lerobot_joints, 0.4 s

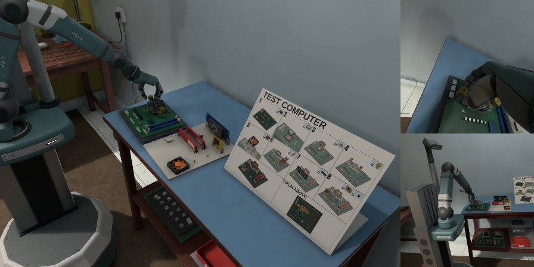R joints -79 18 116 8 16, 140 537 68, -16 7 -99, 40 92 0, 26, tips 15 26 124, 21 68 125, 4 67 125. Torso joints 491. Base. Camera 1206 -12 735, -64 49 -59, 61 79 0
{"j1.pos": -79.0, "j2.pos": 17.7, "j3.pos": 116.2, "j4.pos": 7.7, "j5.pos": 16.1, "grip.pos": 27, "thumb_x.pos": 15.1, "thumb_y.pos": 26.0, "thumb_z.pos": 124.3, "index_x.pos": 20.9, "index_y.pos": 67.7, "index_z.pos": 125.4, "middle_x.pos": 3.9, "middle_y.pos": 67.0, "middle_z.pos": 125.0, "t1.pos": 491.5, "forward.pos": 0.0, "left.pos": 0.0, "turn_left.pos": 0.0}

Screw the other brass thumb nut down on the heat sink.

{"j1.pos": -81.3, "j2.pos": 18.0, "j3.pos": 114.9, "j4.pos": 8.5, "j5.pos": -16.5, "grip.pos": 28, "thumb_x.pos": 14.7, "thumb_y.pos": 25.6, "thumb_z.pos": 124.4, "index_x.pos": 20.9, "index_y.pos": 67.4, "index_z.pos": 125.5, "middle_x.pos": 3.8, "middle_y.pos": 67.1, "middle_z.pos": 124.8, "t1.pos": 491.5, "forward.pos": 0.0, "left.pos": 0.0, "turn_left.pos": 0.0}
